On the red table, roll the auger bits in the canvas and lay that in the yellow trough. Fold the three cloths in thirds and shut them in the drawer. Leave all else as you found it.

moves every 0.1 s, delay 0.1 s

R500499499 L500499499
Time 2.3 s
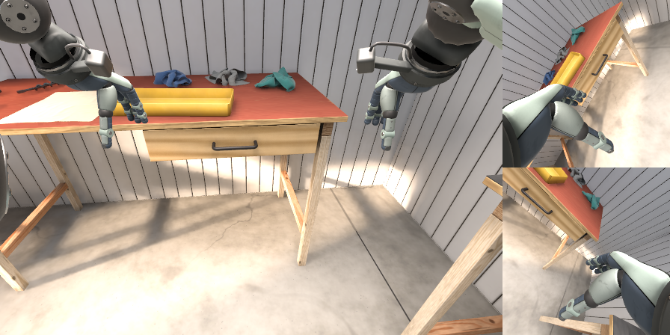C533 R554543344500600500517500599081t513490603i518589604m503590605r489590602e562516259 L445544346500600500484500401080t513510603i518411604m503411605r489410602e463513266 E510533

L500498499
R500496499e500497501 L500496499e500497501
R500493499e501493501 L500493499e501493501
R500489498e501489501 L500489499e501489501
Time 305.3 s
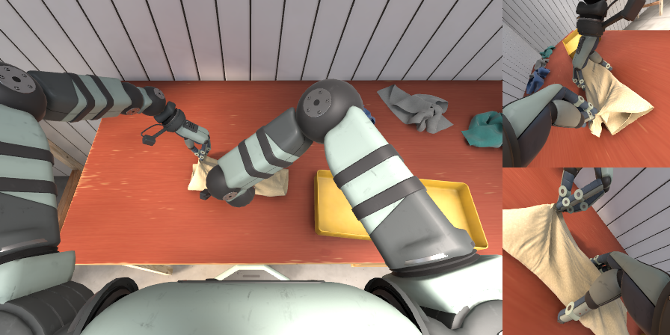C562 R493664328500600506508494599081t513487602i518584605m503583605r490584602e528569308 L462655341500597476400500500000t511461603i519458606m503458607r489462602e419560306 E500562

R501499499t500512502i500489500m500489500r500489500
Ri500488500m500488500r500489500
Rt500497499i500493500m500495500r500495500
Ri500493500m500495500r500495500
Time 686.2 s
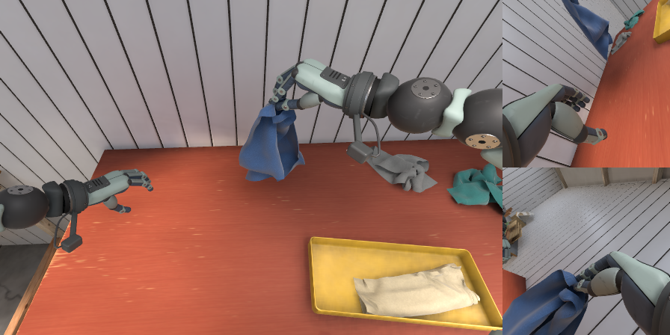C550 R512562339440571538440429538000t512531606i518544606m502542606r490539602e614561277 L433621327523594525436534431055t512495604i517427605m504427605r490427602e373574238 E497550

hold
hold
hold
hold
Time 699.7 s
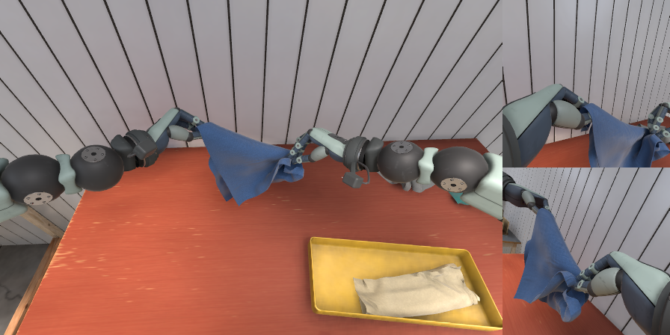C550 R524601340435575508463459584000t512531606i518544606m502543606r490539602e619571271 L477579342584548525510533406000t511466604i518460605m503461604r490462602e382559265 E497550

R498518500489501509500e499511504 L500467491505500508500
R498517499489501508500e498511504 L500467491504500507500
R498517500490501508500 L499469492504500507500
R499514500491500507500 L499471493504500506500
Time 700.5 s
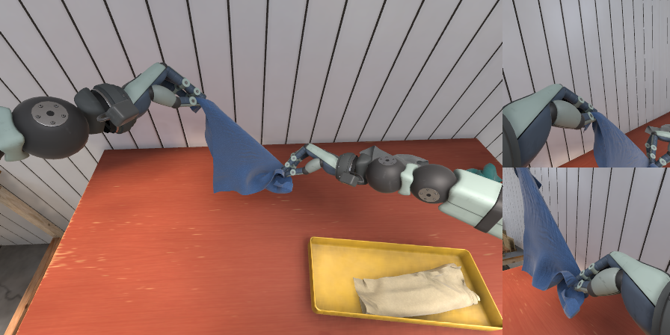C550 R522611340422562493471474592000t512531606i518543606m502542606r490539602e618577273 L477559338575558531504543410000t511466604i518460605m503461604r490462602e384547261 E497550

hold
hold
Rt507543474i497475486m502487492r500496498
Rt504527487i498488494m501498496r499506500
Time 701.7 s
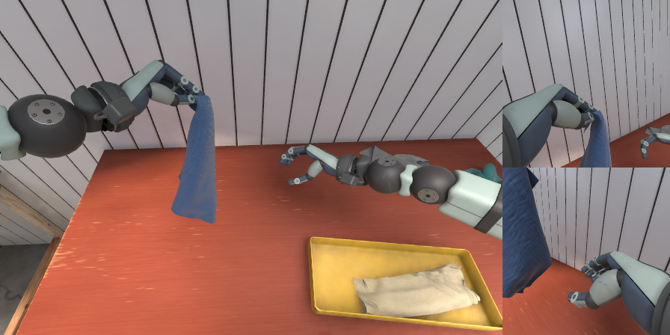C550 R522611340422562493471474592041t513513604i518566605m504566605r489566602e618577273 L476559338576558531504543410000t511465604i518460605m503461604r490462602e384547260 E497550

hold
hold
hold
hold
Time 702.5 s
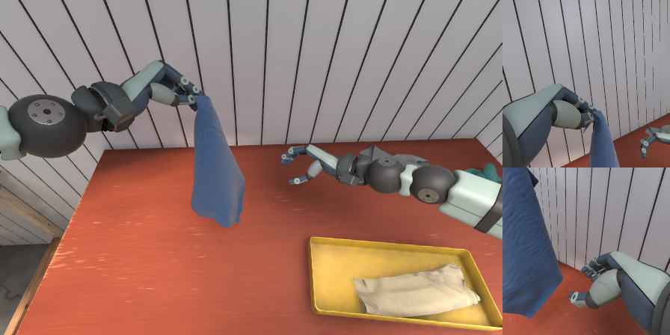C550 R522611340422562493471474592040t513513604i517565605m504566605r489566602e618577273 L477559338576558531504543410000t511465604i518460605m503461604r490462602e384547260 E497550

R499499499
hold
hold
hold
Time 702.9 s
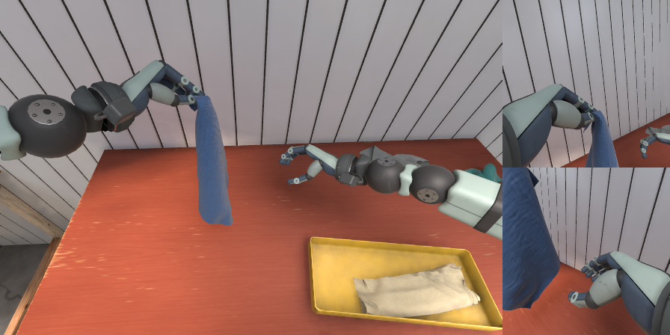C550 R522611340422562493471474592040t513513604i517565605m504566605r489566602e618577274 L477559338576558531504543410000t511465604i518460605m503461604r490462602e384547260 E497550

R506497495498501501500t500498500i500502500m500502500r500502500
R512496491495503503500t500495500i500505500m500505500r500505500
R518497488493505506500 L500499498500499501500
R520500488491506509500
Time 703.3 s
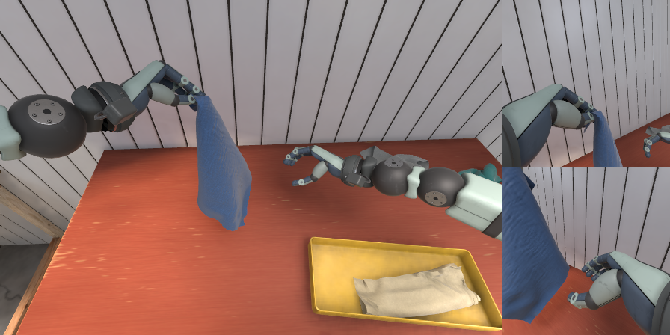C550 R526610338419558493476478595047t513510604i517569605m504570605r489570602e620577268 L476559338575558531504543410000t511465604i518460605m503461604r490462602e384547260 E497550

R518505490491506511500 L500499498500500500500
R515510492492506512500
R512513495493507512500
R510514496493507512500
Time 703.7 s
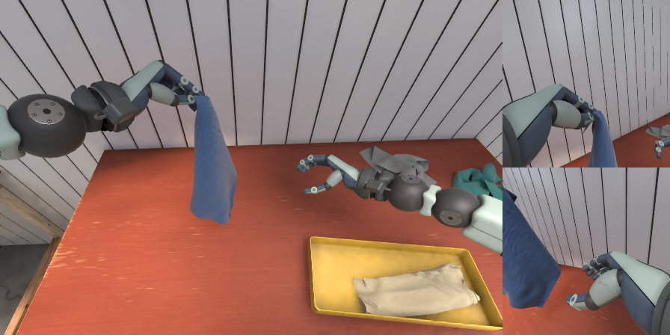C550 R532613335410543495488487598050t513508604i517570605m504571605r489571602e623579261 L476559338575558531504543410000t511465604i518460605m503461604r490462602e384547260 E497550

R509515496493507513500
R508514495493507513500
R508513495494506512500
R507512496495506511500
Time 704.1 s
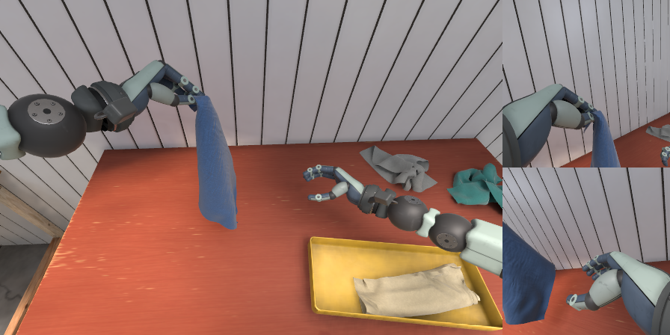C550 R536619334404526500499496600050t513508604i517570605m504571605r489571602e623582259 L476559338575558531504542410000t511465604i518460605m503461604r490462602e384547260 E497550

R505509497496504508500
R503507498497503506500
R501503498
hold
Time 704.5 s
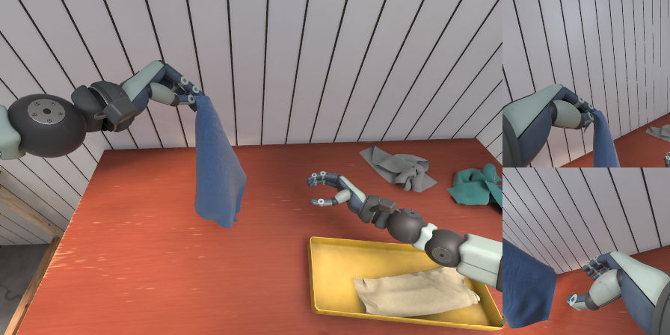C550 R537622333402517504504500600050t513508604i517570605m504571605r489571602e623583259 L476559338575558531504542410000t511465604i518460605m503461604r490462602e384547260 E497550

hold
hold
hold
hold
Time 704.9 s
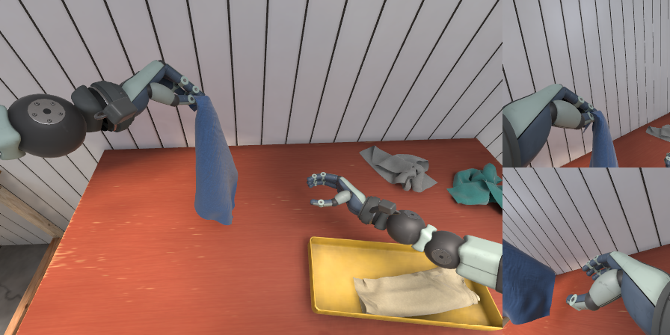C550 R537622333402518504504500600050t513508604i517570605m504571605r489571602e623583259 L476559338575558531504543410000t511465604i518460605m503461604r490462602e384547260 E497550

hold
hold
hold
hold
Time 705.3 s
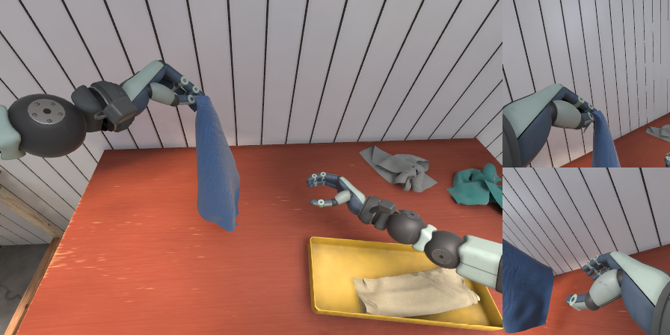C550 R537622333402518504504500600050t513508604i517570605m504571605r489571602e623583259 L476559338575558531504542410000t511465604i518460605m503461604r490462602e384547260 E497550

hold
hold
hold
hold
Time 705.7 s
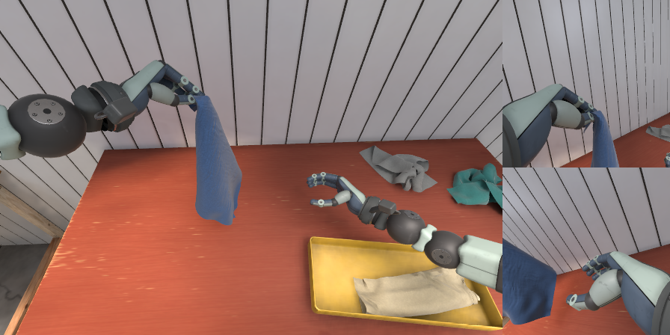C550 R537622333402518504504500600050t513508604i517570605m504571605r489571602e623583259 L476559338575558531504543410000t511465604i518460605m503461604r490462602e384547260 E497550

hold
hold
hold
hold
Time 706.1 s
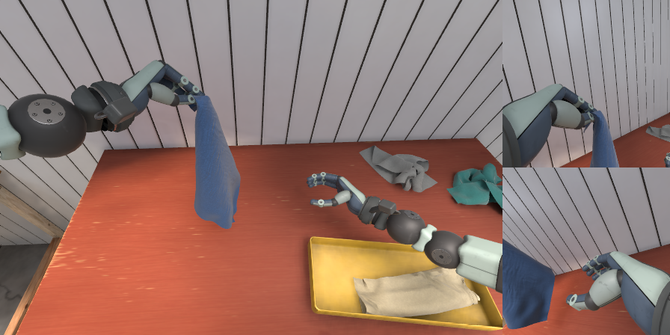C550 R537622333402518504504500600050t513508604i517570605m504571605r489571602e623583259 L476559338575558531504542410000t511465604i518460605m503461604r490462602e384547260 E497550

hold
hold
hold
hold
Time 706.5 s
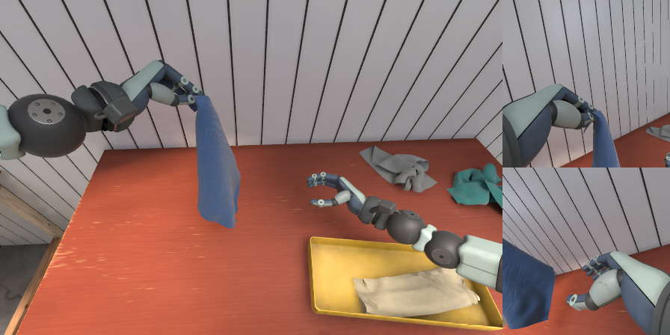C550 R537622333402518504504500600050t513508604i517570605m504571605r489571602e623583259 L476559338575558531504542410000t511465604i518460605m503461604r490462602e384547260 E497550

hold
hold
hold
hold
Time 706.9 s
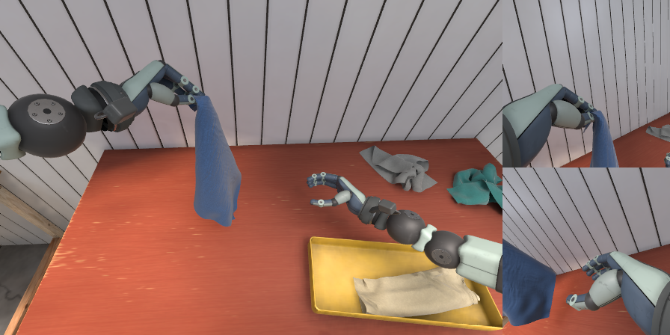C550 R537622333402518504504500600050t513508604i517570605m504571605r489571602e623583259 L476559338575558531504542410000t511465604i518460605m503461604r490462602e384547260 E497550

hold
hold
hold
hold
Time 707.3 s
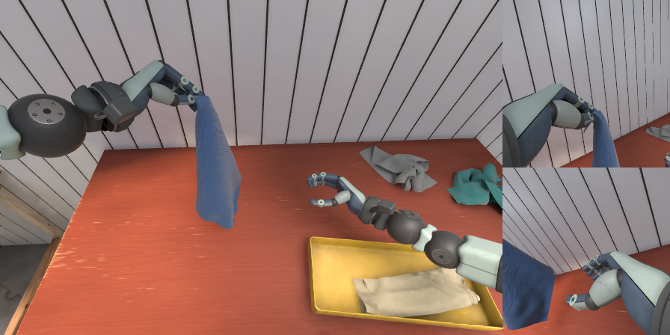C550 R537622333402518504504500600050t513508604i517570605m504571605r489571602e623583259 L476559338575558531504542410000t511465604i518460605m503461604r490462602e384547260 E497550

hold
hold
hold
hold
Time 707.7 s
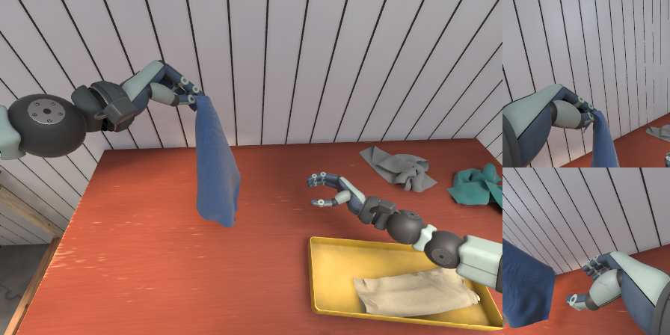C550 R537622333402518504504500600050t513508604i517570605m504571605r489571602e623583259 L476559338575558531504542410000t511465604i518460605m503461604r490462602e384547260 E497550

hold
hold
hold
hold
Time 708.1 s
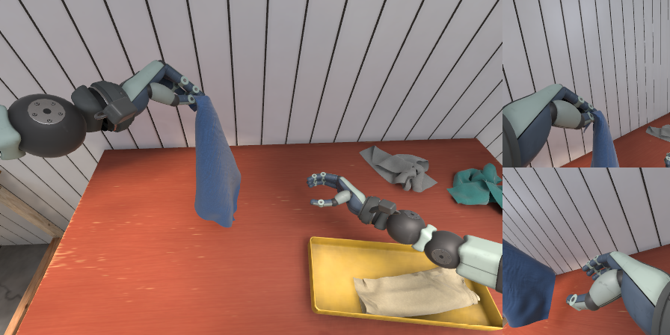C550 R537622333402518504504500600050t513508604i517570605m504571605r489571602e623583259 L476559338575558531504542410000t511465604i518460605m503461604r490462602e384547260 E497550

hold
hold
hold
hold
L500499499502502501500
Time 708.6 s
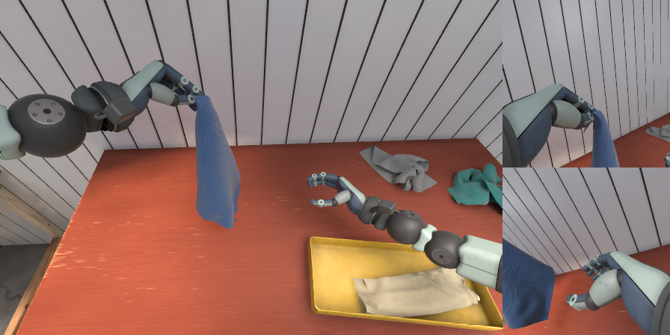C550 R537622333402518504504500600050t513508604i517570605m504571605r489571602e623583259 L476559338575558531504542410000t511465604i518460605m503461604r490462602e384547260 E497550

L501499499503505503500
L501499500505508504500
L501499500506509505500
L501499500506510506500
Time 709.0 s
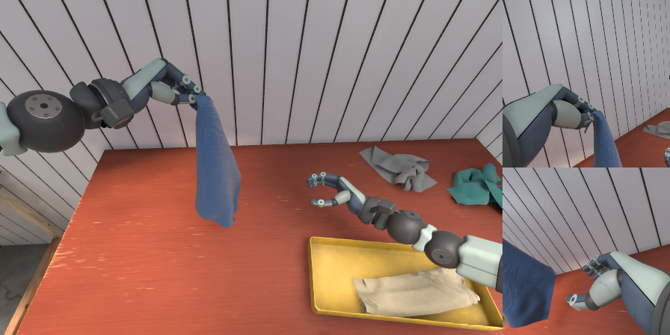C550 R537622333402518504504500600050t513508604i517570605m504571605r489571602e623583259 L477559338575561527493548413000t510465604i518460605m503460604r490462602e383548261 E497550

L502499499506510506500
L503499499506511505500
L503499499506511505500
L502499500506510506500
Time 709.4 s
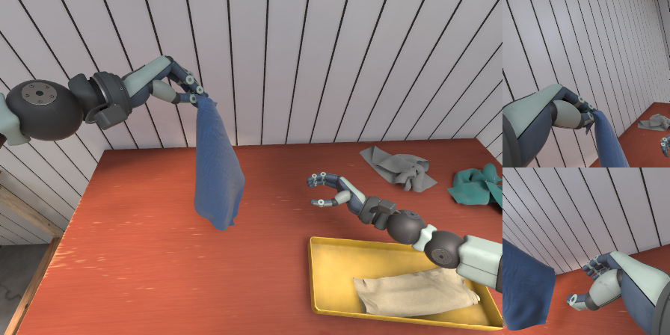C550 R537622333402518504504500600050t513508604i517570605m504571605r489571602e623583259 L478559338573565521476554419000t510465604i518460605m503460605r490462602e383549262 E497550

L502499499506510506500
L502498499506510505500
L501499499506510505500
L502499499506510506500
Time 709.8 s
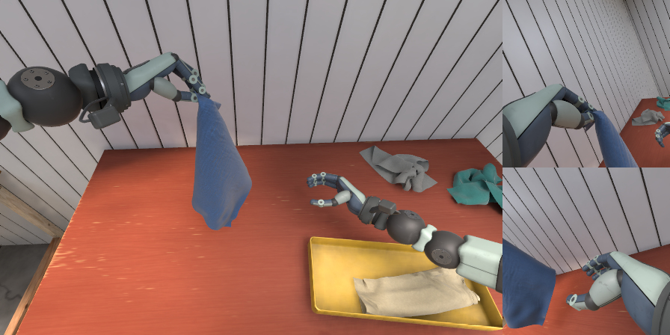C550 R537622333402518504504500600050t513508604i517570605m504571605r489571602e623583259 L479559338571569516460558429000t510465604i518460605m503460605r490462602e384549264 E497550

L502499500506511506500
L502499500506511505500
L502499500506510505500
L502499499506510505500
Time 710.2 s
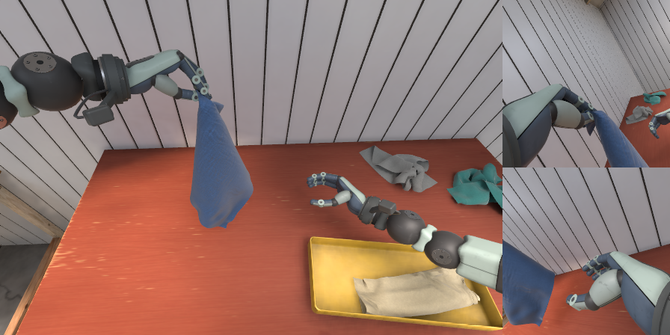C550 R537622333402518504504500600050t513508604i517570605m504571605r489571602e623583259 L480559338567573512446559441000t510464604i518460605m503460605r490462602e386548266 E497550

L502499499506510506500
L502499499506510506500
L502498499506510505500
L502499499506509505500
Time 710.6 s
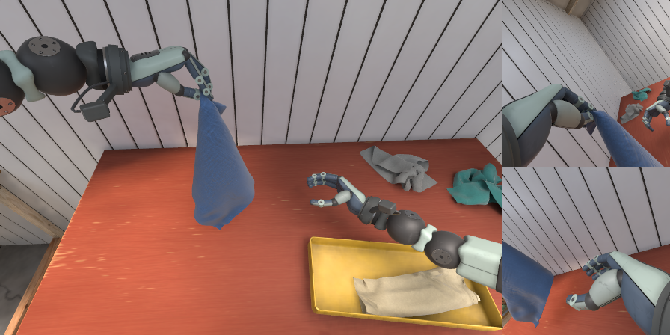C550 R537622333402518504504500600050t513508604i517570605m504571605r489571602e623583259 L480559338562578509433559455000t510464604i518460605m503460605r490462602e389546269 E497550

L502499499505508505500
L501499499504507504500
L501499499503505502500
hold
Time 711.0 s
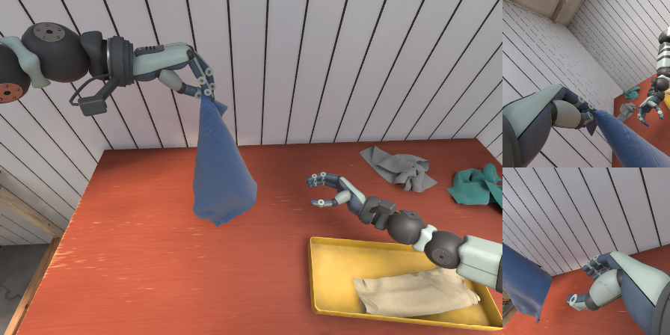C550 R537622333402518504504500600050t513508604i517570605m504571605r489571602e623583259 L481559339559581508426557466000t510464604i518461605m503459605r490462602e391544271 E497550

hold
hold
hold
hold
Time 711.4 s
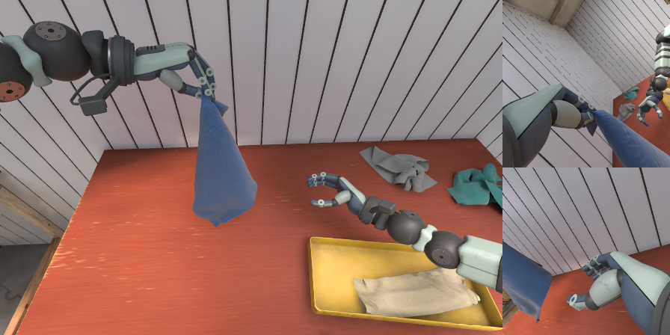C550 R537622333402518504504500600050t513508604i517570605m504571605r489571602e623583259 L481559339559581508426558466000t510464604i518461605m503459605r490462602e391544271 E497550

hold
hold
hold
hold
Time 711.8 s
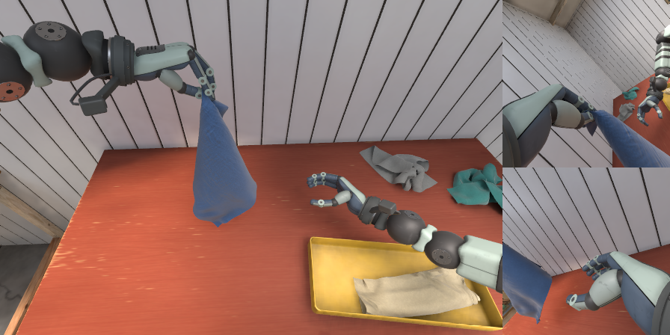C550 R537622333402518504504500600050t513508604i517570605m504571605r489571602e623583259 L481559339559581508426558466000t510464604i518461605m503459605r490462602e391544271 E497550

hold
hold
hold
hold
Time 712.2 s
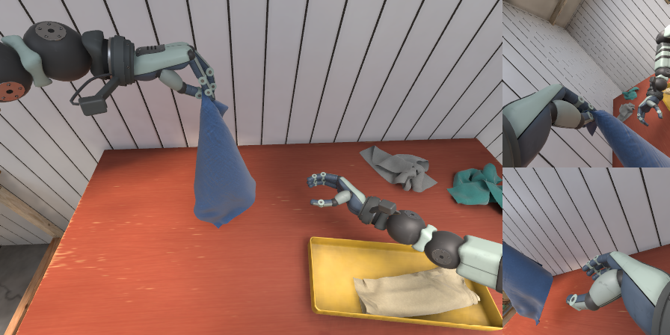C550 R537622333402518504504500600050t513508604i517570605m504571605r489571602e623583259 L481559339559580508426558466000t510464604i518461605m503459605r490462602e391544271 E497550

hold
hold
hold
hold
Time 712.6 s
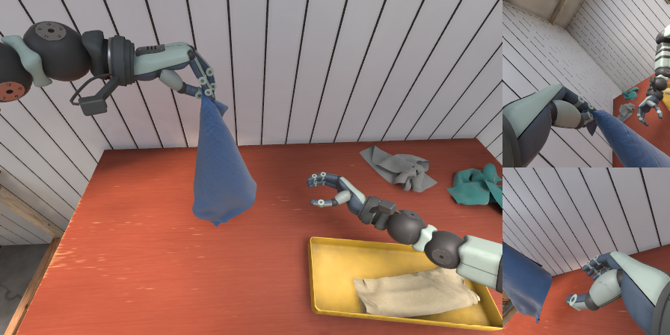C550 R537622333402518504504500600050t513508604i517570605m504571605r489571602e623583259 L481559339559580508426558466000t510464604i518461605m503459605r490462602e391544271 E497550

hold
hold
hold
hold
Le500505504
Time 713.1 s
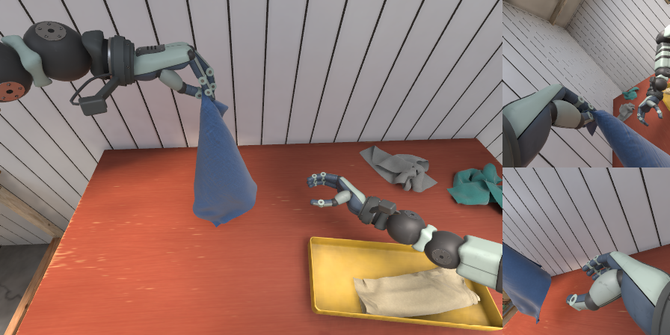C550 R537622333402518504504500600050t513508604i517570605m504571605r489571602e623583259 L481559339559580508426558466000t510464604i518461605m503459605r490462602e391544271 E497550

Le499511507
Le498514508
Le499514508
Le500514508
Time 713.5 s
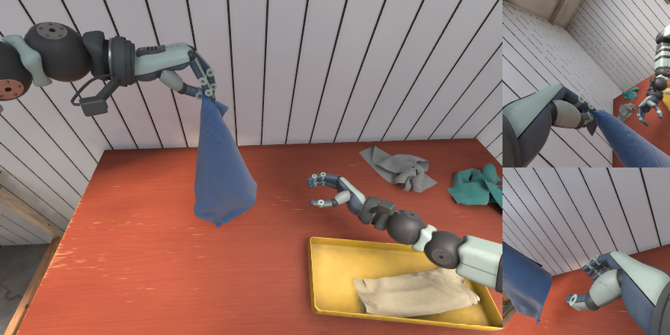C550 R537622333402518504504500600050t513508604i517570605m504571605r489571602e623583259 L481559339559581508426558466000t510464604i518461605m503459605r490462602e390549274 E497550

Le501513508
L500499498501502501500
L500499497501505501500e503505507
L501500495501508500500
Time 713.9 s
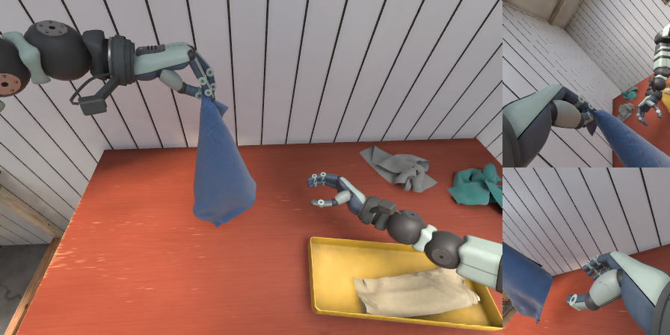C550 R537622333402518504504500600050t513508604i517570605m504571605r489571602e623583259 L481559338558581506424557469000t510464604i518461605m503459605r490462602e391553276 E497550

L501501494501511500500
L502500493501513501500
L502500493501513501500
L502500493501512501500i496523486
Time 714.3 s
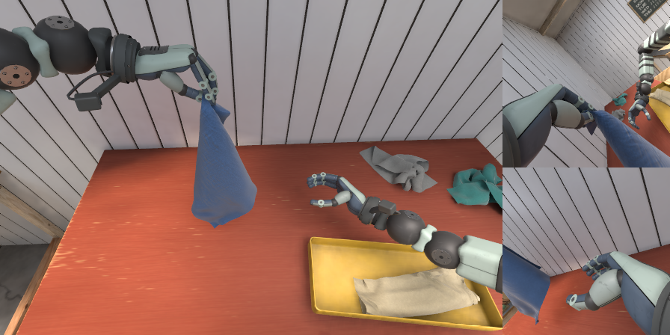C550 R537622333402518504504500600050t513508604i517570605m504571605r489571602e623583259 L482559336558581497420557483000t510464604i518461604m503459605r490462602e393553279 E497550

L502501492501513501500
L502501492501513500500
L503501493501513500500
L502501493501513501500
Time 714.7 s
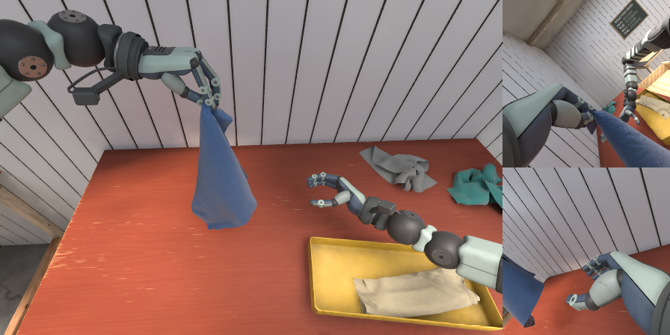C550 R537622333402518504504500600050t513508604i517570605m504571605r489571602e623583259 L483560333556582488417556499000t510464604i518462604m503459605r490462602e397552283 E497550

L502500493501513501500
L502500492501513501500
L503501492501513501500i496522486
L503501492501513500500
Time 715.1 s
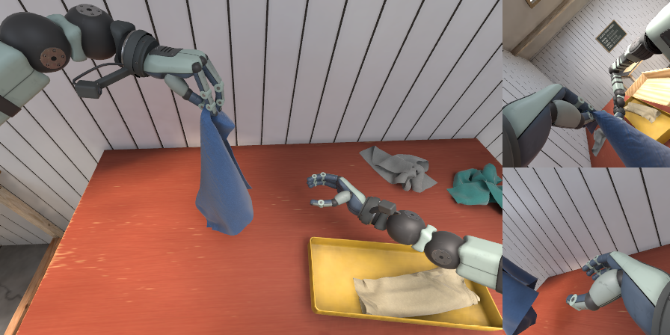C550 R537622333402518504504500600050t513508604i517570605m504571605r489571602e623583259 L484560330552583479418555515000t510464604i518462604m503459605r490462602e402549286 E497550

L502500493501513500500
L501501493501513501500
L502501493501513501500
L503501492501513501500
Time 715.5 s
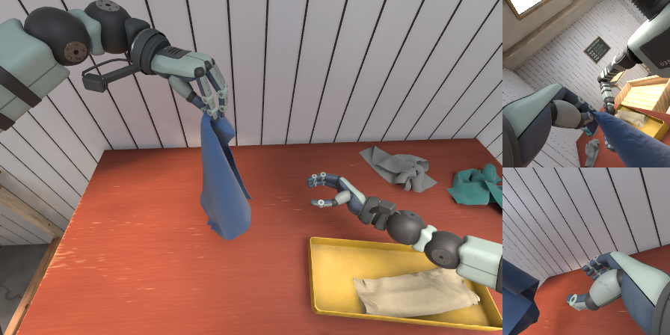C550 R537622333402518504504500600050t513508604i517570605m504571605r489571602e623583259 L485561328546584471422554531000t510464604i518462604m503459605r490462602e407548289 E497550

L503501492501513501500
L502500493501512500500
L502500493501511500500
L501500494500509501500e516495506
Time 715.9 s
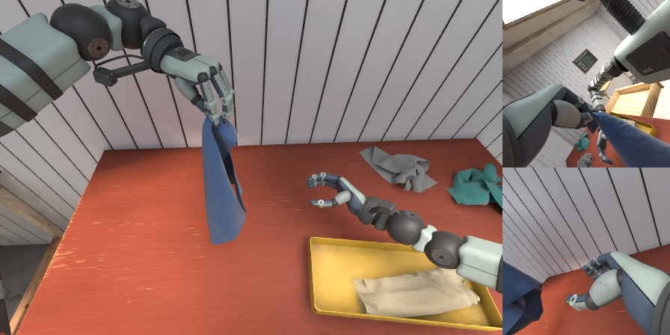C550 R537622333402518504504500600050t513508604i517570605m504571605r489571602e623583259 L486561325540584465428553545000t510464604i518463604m503459605r490462602e413546292 E497550

L500500495500507501500e514495505
L500500496500505500500e510497503
hold
hold
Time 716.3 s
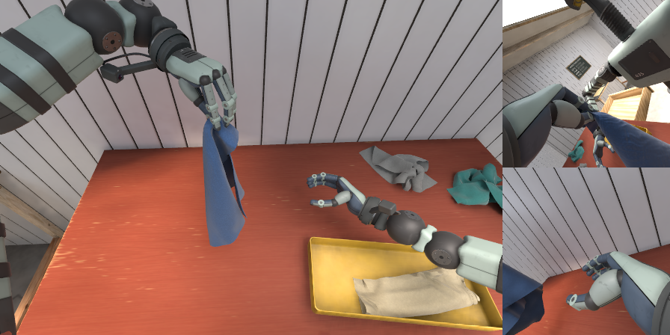C550 R537622333402517504504500600050t513508604i517570605m504571605r489571602e623583259 L487562324537585462431553550000t510464604i518463604m503459605r490462602e416545293 E497550

hold
hold
hold
hold
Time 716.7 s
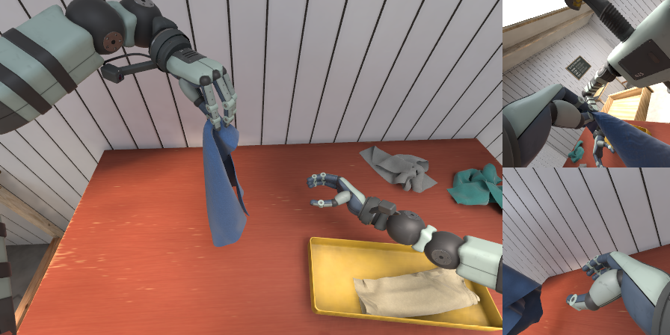C550 R537622333402518504504500600050t513508604i517570605m504571605r489571602e623583259 L487562324537585462431553550000t510464604i518463604m503459605r490462602e417545293 E497550

hold
hold
hold
hold
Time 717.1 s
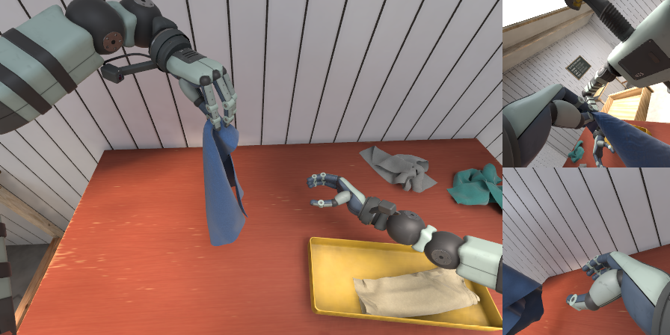C550 R537622333402518504504500600050t513508604i517570605m504571605r489571602e623583259 L487562324537585462431553550000t510464604i518463604m503459605r490462602e417545293 E497550

hold
hold
hold
hold
L498499498
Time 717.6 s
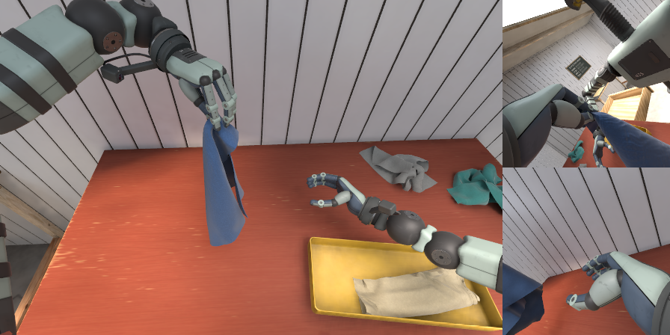C550 R537622333402518504504500600050t513508604i517570605m504571605r489571602e623583259 L487562324537585462431553550000t510464604i518463604m503459605r490462602e417545293 E497550

hold
hold
hold
hold
